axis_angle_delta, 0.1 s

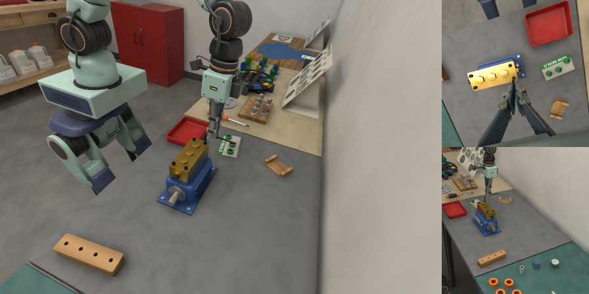R 484 -59 179, -4 -4 -100, -1 100 -4, 3. Base. Camera 651 -516 541, -22 73 -64, 92 37 10

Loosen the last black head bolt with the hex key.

position: 0.0 0.2 -0.3; rotation: 0.02 -0.08 1.00 6.3; gripper: 0.0
base: 0.0 0.0 0.0
